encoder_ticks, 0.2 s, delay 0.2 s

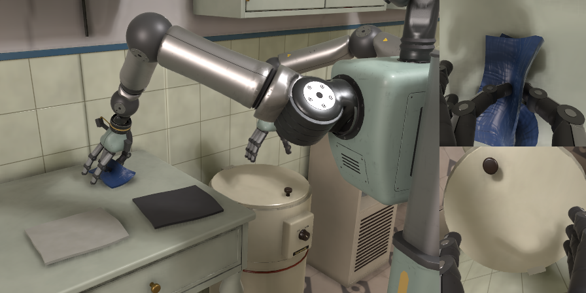R joints 107 -7 -128 60 -62 33 70, 624 20 850, 0 0 -100, 0 100 0, 126, tips 0 -75 145, 23 74 147, 0 74 147, -23 74 147. L joints -48 130 16 85 -41 10 -121, 620 559 877, 32 18 -93, 46 -89 -1, 5, tips 0 16 144, 23 -78 145, 0 -7 144, -23 -78 145. Torso joints 648. Camera -634 701 1393, 87 -34 -34, -37 -93 0
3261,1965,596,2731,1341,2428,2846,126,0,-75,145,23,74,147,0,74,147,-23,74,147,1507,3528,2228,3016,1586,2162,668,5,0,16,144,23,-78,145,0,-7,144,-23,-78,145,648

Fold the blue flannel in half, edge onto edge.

3262,1966,597,2734,1341,2427,2847,126,0,-75,145,23,74,147,0,74,147,-23,74,147,1567,3524,2208,3026,1556,2186,652,0,0,9,142,23,-78,145,0,0,141,-23,-78,145,648
